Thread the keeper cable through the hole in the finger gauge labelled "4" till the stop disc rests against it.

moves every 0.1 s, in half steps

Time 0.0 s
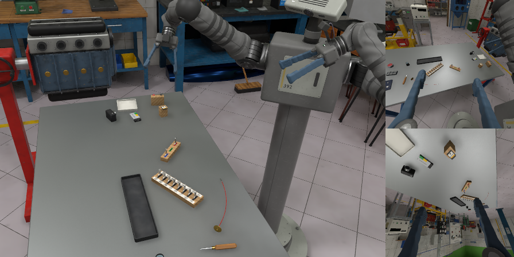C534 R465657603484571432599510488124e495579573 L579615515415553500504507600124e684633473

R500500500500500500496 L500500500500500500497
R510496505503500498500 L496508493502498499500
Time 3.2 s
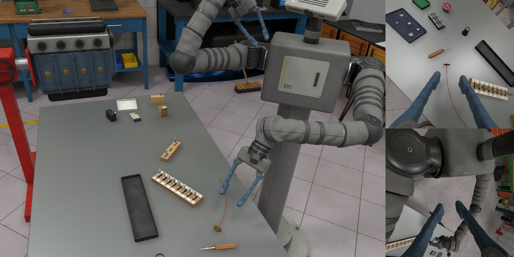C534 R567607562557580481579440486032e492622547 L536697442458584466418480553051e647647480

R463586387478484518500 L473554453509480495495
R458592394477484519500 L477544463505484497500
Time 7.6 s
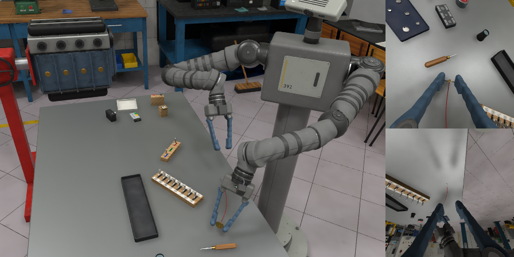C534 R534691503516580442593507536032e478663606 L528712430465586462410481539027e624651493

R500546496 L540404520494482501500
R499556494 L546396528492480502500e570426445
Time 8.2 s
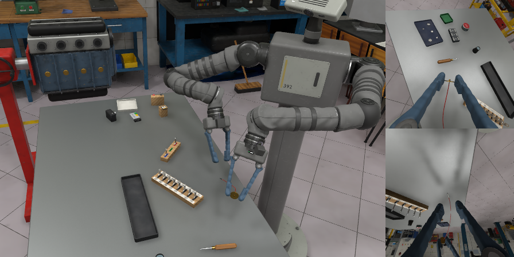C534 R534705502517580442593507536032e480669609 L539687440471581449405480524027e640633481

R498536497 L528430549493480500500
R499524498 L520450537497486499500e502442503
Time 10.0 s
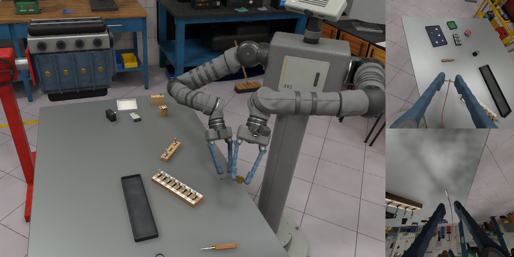C534 R538710490521574437592506538024e485678604 L542678446475579445403481516027e642621481

R515520460494498499500
R511520472
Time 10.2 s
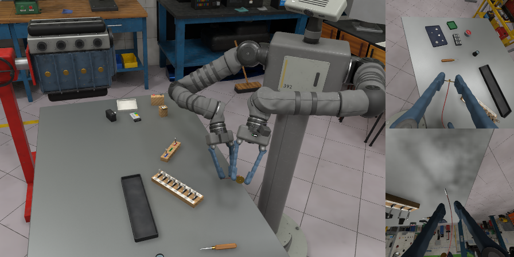C534 R539711487522574436592506539024e486681601 L542678446475579445403481516027e642621481

R507516484
hold
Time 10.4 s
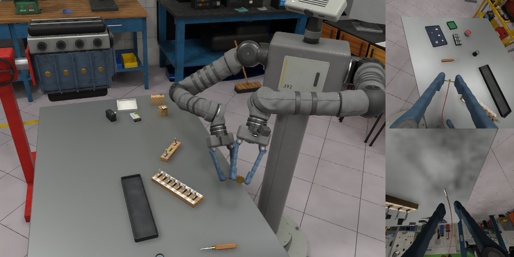C534 R539713485522573436592507539024e487683600 L542678446475579445403481516027e642621481

hold
R500500500500500500476
hold
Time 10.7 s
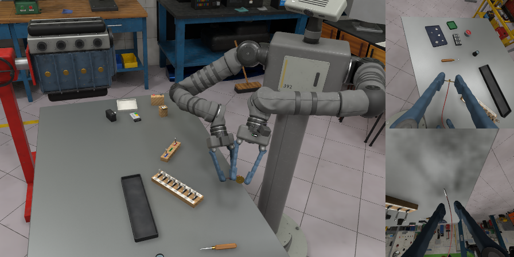C534 R540713485522573436592507539024e488683600 L542678446475579445403481516027e642621481

hold
hold
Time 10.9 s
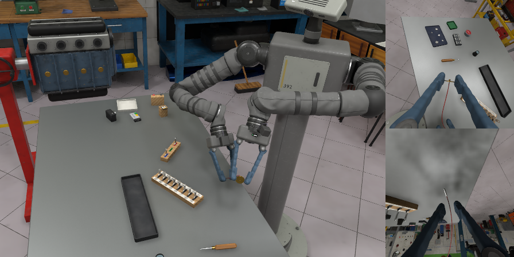C534 R539713485522573436592507539022e488683600 L542678446475579445403481516027e642621481

hold
hold
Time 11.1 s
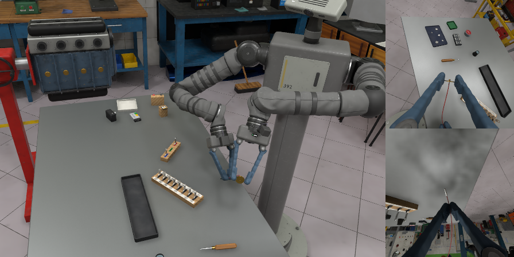C534 R539713485522573436592507539000e488683600 L542678446475579445403481516027e642621481

hold
hold
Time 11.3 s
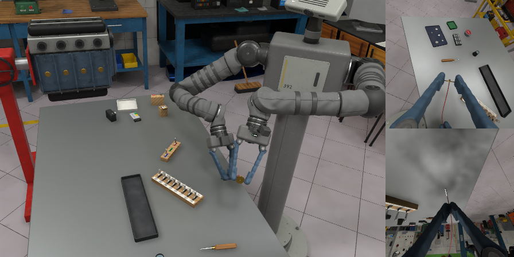C534 R539713485522573436592507539000e488683600 L542678446475579445403481516027e642621481

R493490504502496503500 L502492503501496502500
R487478510505492509500 L506484506505490504500
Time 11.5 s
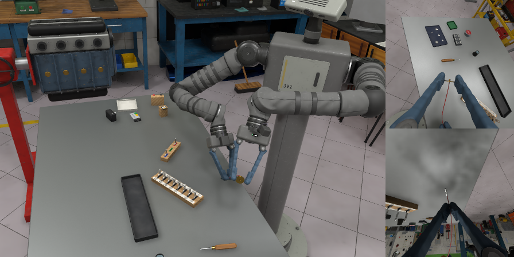C534 R539713485522574436592507539000e487682600 L542678446475579445403481516027e642621481

R474458519508486516500 L510472513509482506500
R463446528512482523500 L517468520512474509500
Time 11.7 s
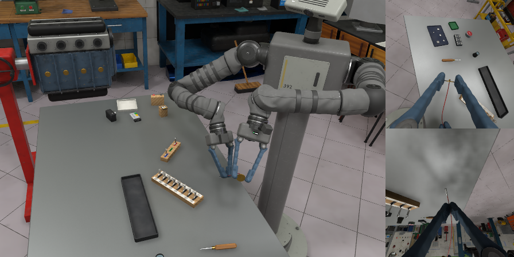C534 R538710487521575438590510542000e485679599 L543676446476580445403479511027e642620481

R452448537513478529500 L519478531515466509500
R442462543514474531500 L518498541516462511500
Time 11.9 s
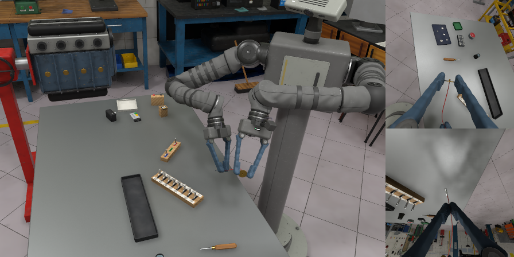C534 R534705489518579442586515548000e482673598 L545674449478582446403475502027e642618481

R436482549515472533500 L514522550517462513500
R431494552515472533500 L512542558517462513500e490510504
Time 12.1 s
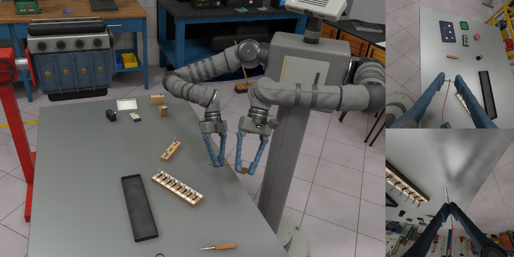C534 R529703493515583446580521555000e479666599 L546675452481583448405472489027e641619482

R430504555515474533500 L510558566517462513500e486510504
R429510556517474532500 L506566571517462513500
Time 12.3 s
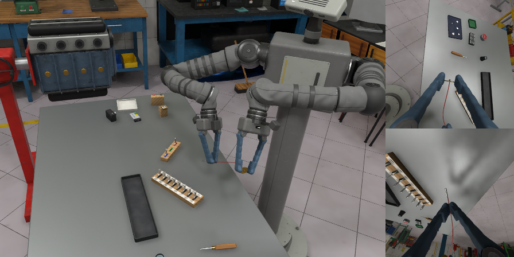C534 R523703498511587451573526563000e477661602 L547679458484585450408469477027e641620482

R427514557515474533500 L500574580517462513500
R426516555517474534500 L496578585517462513500e470536512
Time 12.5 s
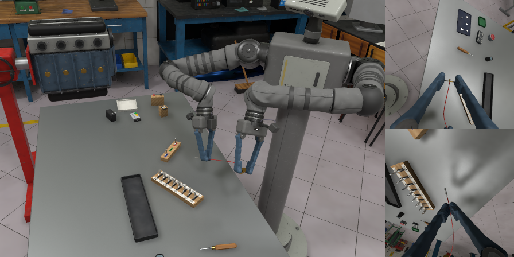C534 R517704502506590456566530569000e476656605 L547685464486587453412467466027e639622482

R424518556517474534500 L489580589517462513500e461534517
R423518554515474533500 L482578589518462510500
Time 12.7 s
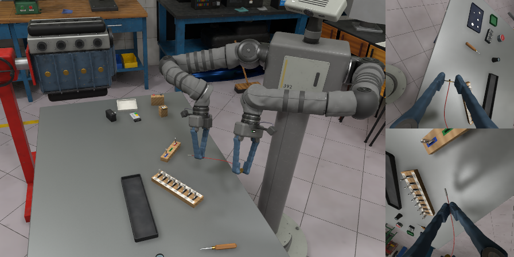C534 R511706507500592460557533575000e475652608 L546692471487589455418465455027e636625483

R424518549516476530500 L472574583516464511500
R427518542514478527500 L466568575515468509500
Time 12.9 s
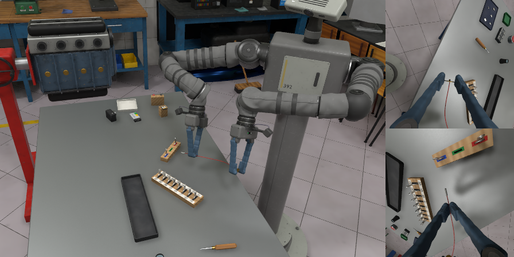C534 R504707512495593464548534581000e474649612 L544698479489590459424466444027e632629486

R439516531512482523500 L466556559511476510500
R453514522508486516500 L472542543510482508500
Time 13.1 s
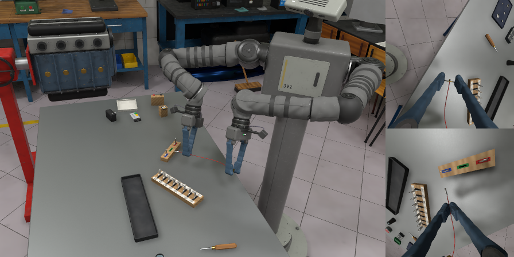C534 R498709515490594467541534585000e474646614 L541703484490592461430466437027e628633488

R472510512505492511500 L482524525
hold
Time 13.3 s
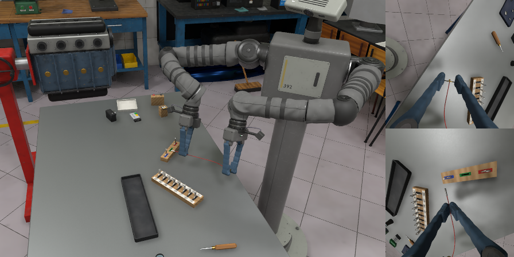C534 R495710516488594468537534587000e474645615 L539706487490592463433466433027e626636489

hold
hold
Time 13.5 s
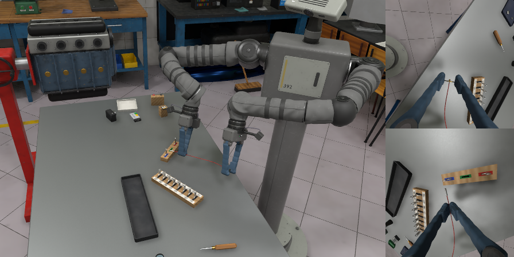C534 R495710516487594469536534587000e474645615 L539706487490592463434466433027e626636489

hold
hold
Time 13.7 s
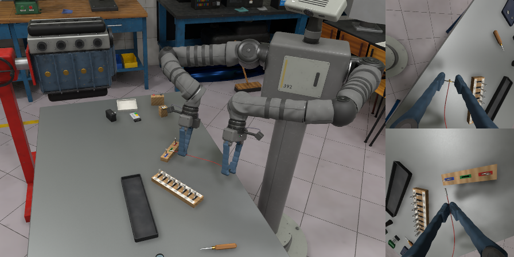C534 R495710516487594469536534587000e474645615 L539706488490592463434466433027e626636489

L500500500
hold
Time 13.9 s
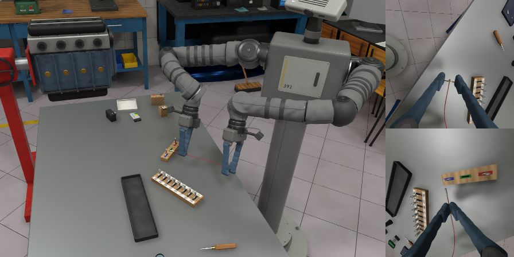C534 R495710516486594469536534587000e474645615 L539706488490592463434466433027e626636489

hold
hold
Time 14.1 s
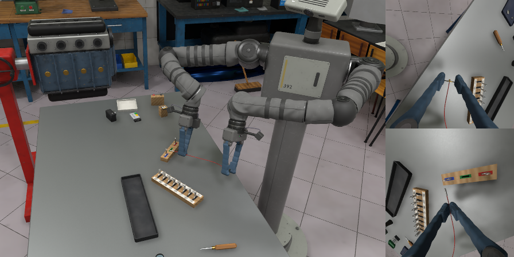C534 R495710516486594469536534587000e474645615 L539706487490592463434466433027e626636489

hold
hold
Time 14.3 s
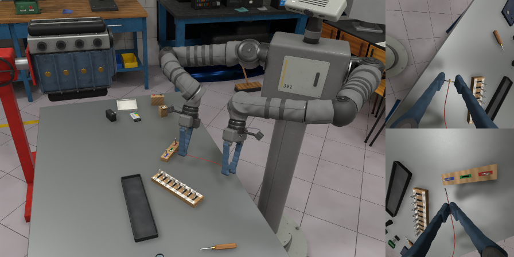C534 R495710516486594469536534587000e474645615 L539706487490592463434466433027e626636489

hold
hold
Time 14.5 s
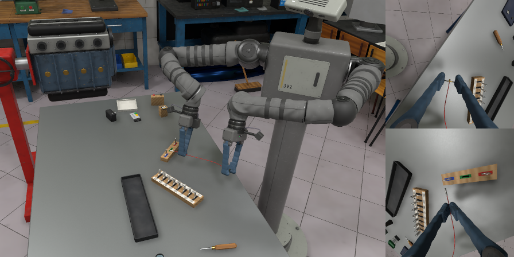C534 R495710516486594469536534587000e474645615 L539706487490592463434466433027e626636489

hold
hold
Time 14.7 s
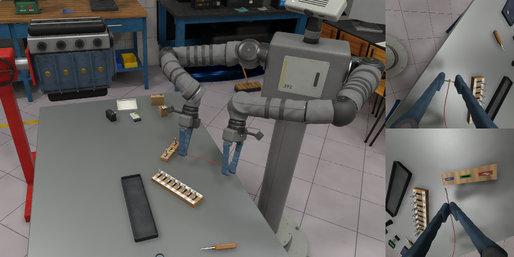C534 R495710516486594469536534587000e474645615 L539706488490592463434466433027e626636489

hold
hold
